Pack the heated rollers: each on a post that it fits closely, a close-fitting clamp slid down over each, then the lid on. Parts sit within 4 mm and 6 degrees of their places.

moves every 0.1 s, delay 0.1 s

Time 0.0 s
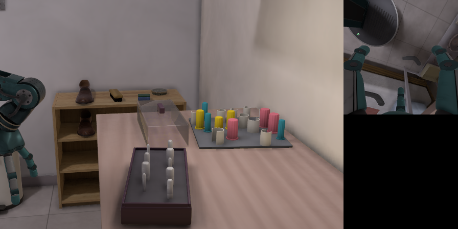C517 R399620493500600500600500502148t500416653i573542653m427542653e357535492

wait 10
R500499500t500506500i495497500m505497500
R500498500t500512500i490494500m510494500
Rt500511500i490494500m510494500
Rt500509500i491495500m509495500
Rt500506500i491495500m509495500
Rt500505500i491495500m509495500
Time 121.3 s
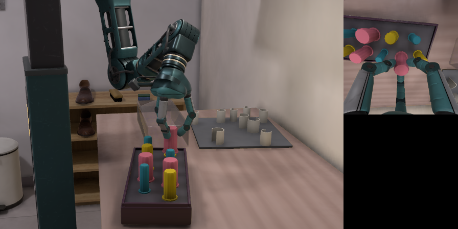C517 R499591510500600500542500591028t500479652i521512652m481511652e465564567

R500518500
R500512500
R500506500
hold
hold
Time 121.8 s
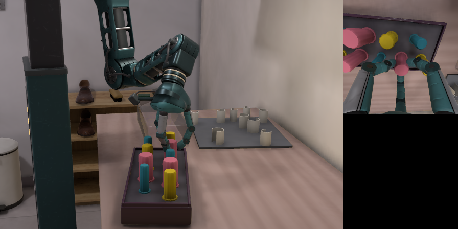C517 R499598510500600500542500591028t500479652i521512652m481511652e463565569

R500500500t500505498i493496497m507496497
R500499500t500501500i499500500m501500500
Rt500499500i501500500m499500500
R500497500t500498500i501501500m499501500
R500489500i502501500m498501500
R502481502t500498500i502501500
R510477514500498500500t500491500i507504500m493504500
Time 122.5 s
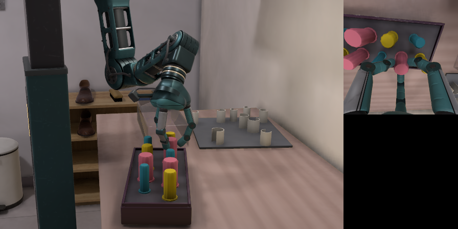C517 R499594510500600500542500591034t500476653i523513653m478513653e464564568

R519478527500495500500i506503500
R526487537500492499500i504502500
R530497542500489499500
R531504544500487498500
R530506544500487498500
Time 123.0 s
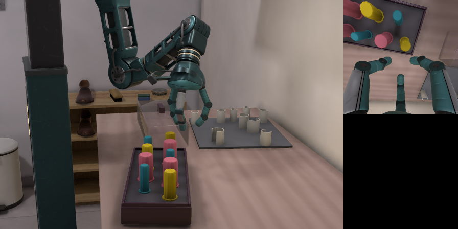C517 R513588530502600499527501596049t500467653i528516653m472516653e466565572

R530506544501487498500
R531507544501488498500
R532507544501488498500
R532506544501487498500
R532506544501487498500
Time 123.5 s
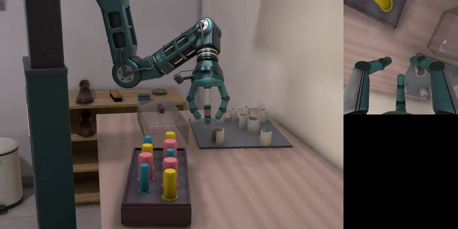C517 R529592554505600500504500600049t500467653i528516653m472516653e469564577

R531506544501487498500
R532506544502487498500
R532506544502487498500
R531506543501488498500
R531506543501488498500
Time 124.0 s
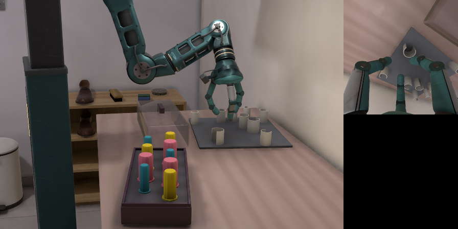C517 R546595578507600502480499598049t500467653i528516653m472516653e478562583

R531506544502487498500
R531506544502487498500
R531505543501488498500
R531505543501488498500
R531506543502487498500
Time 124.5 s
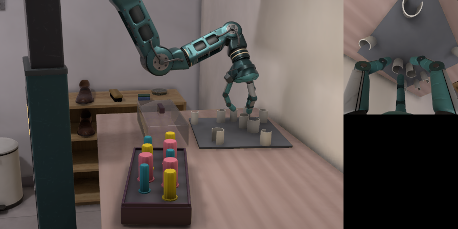C517 R562598602509599506458498591049t500467653i528516653m472516653e490556592

R531506544502487498500
R531505543502488498500
R531505543502488498500
R530506541502488498500
R526506536501490498500
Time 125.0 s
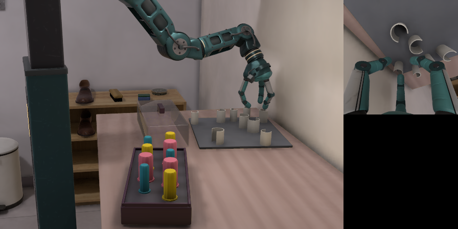C517 R579602626509599511438497578049t500467653i528516653m472516653e504545603

R518508525501494499500
R511509515501497499500
R505506506
hold
R500500499
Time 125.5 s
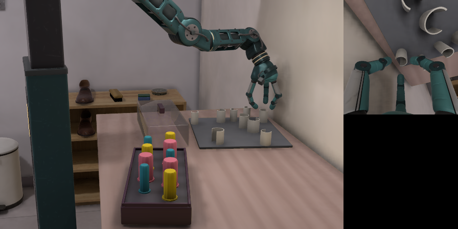C517 R584605634509599512433497574049t500467653i528516653m472516653e510537609

hold
R500502499t500503500i497498500m503498500
R500508499500501500500t500505500i495497500m505497500
R500514499t500505500
R500516500t500505500i495497500m505497500
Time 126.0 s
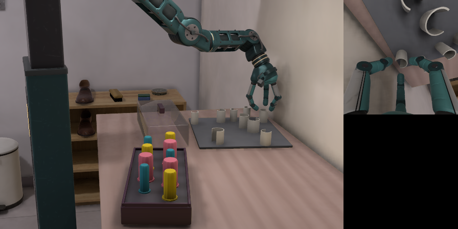C517 R584608634509599512434497575040t500472653i525514653m476514653e510537609

R500514500t500505500i495497500m505497500
R499509500t500505500i495497500m505497500
Rt500505500i495497500m505497500
Rt500502499i497498498m503498498
R500499500t500506497i492495496m508495496
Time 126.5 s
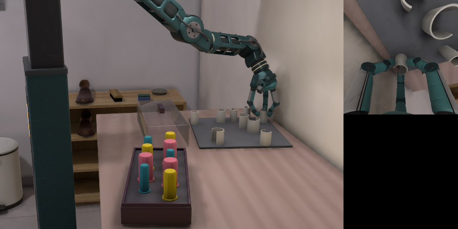C517 R584612634510599513434497575031t500476653i520512653m479512653e511536609

R500494500t500510495i487493493m513492493
R499485497500501500500t500511495i486492493m515492493
R493478487500502500500
R487474475500503500500
R481477463500505500500
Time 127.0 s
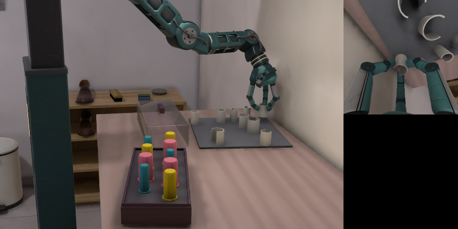C517 R581603628510599512436497576029t500477652i520511652m480511652e505543605

R477482455500508501500
R474488452500510501500
R474492451500510501500
R474494450500510501500
R474494450499511500500
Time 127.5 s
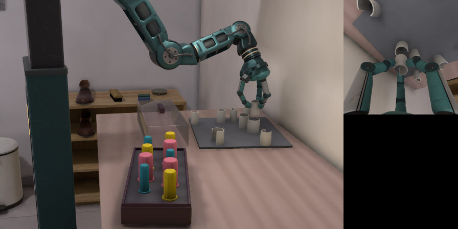C517 R568597603512599511449496586029t500477652i520511652m480511652e492555591

R474494450499511500500
R475495451500510501500
R475495451500510501500
R474494451499510500500
R474494451499510500500
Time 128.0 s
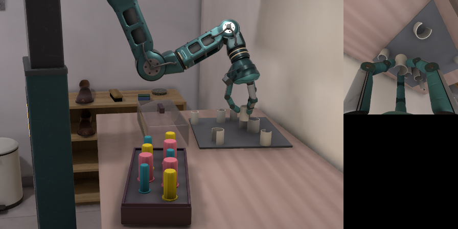C517 R555593576514599508467497594029t500477652i520511652m480511652e481561581

R474494451499510501500
R475494451500510501500
R475494451500510500500
R475495451499510500500
R475494451499510500500
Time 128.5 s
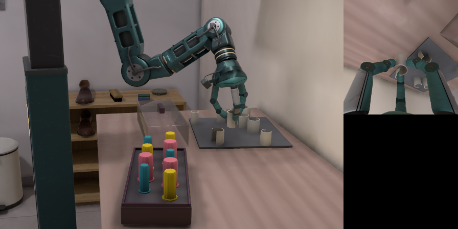C517 R541590549515599506486496599029t500477652i520511652m480511652e473563574

R475494451499510501500
R474494451499511501500
R475494451499511500500
R475494452499510500500
R475494452500510500500
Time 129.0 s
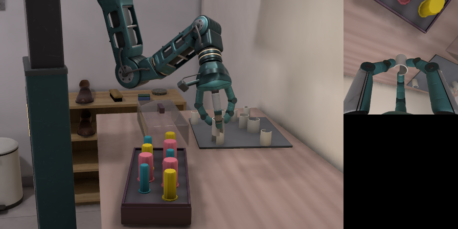C517 R528587522516599503505497600029t500477652i520511652m480511652e471563567

R475494451500510501500
R475493451499510501500
R475493451499510500500
R474494451499510500500
R474494451499510501500
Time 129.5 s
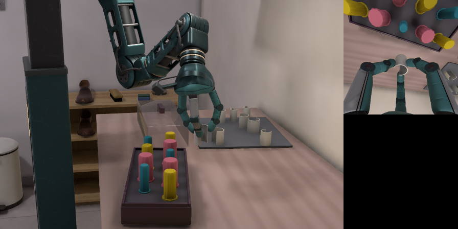C517 R515583495516599500524496597029t500477652i520511652m480511652e473560555

R475494451499510500500
R475494452499510500500
R475497454500510500500
R478500458500509501500
R485506470499506501500
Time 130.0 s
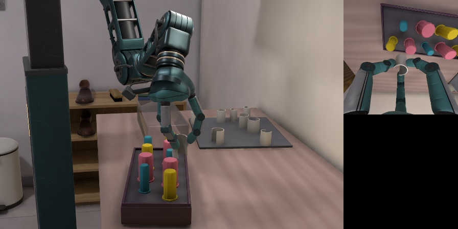C517 R502582469515599498541496591029t500477652i520511652m480511652e474554539

R491510483
R496509494
hold
hold
hold
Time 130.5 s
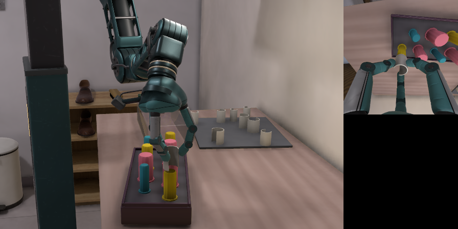C517 R499585464515599496543497590029t500477652i520511652m480511652e473553538

R501503500500500501500
R501506500501500502500
R500511500
R500515500500500501500
R500520501
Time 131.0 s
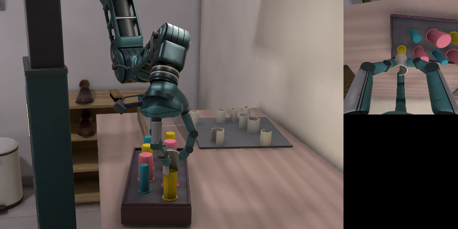C517 R499589464513599497543497590028t500477652i519511652m480511652e473553538

R500524501
R500526500
R500525500
R500519500
R500513500
